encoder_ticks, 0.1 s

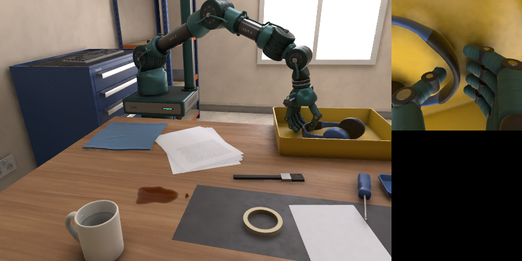R joints -65 61 59 -7 51 -167, 323 723 34, 0 17 -99, -53 -83 -14, 27, tips 0 -25 145, 35 16 145, 12 21 146, -12 21 146, -35 18 146. Camera 1375 607 436, -89 -25 -38, -26 97 -4
1306,2741,2722,1972,2625,146,27,0,-25,145,35,16,145,12,21,146,-12,21,146,-35,18,146

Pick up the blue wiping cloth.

1306,2741,2722,1972,2626,146,33,0,-27,145,35,24,147,12,24,147,-12,23,146,-35,23,146
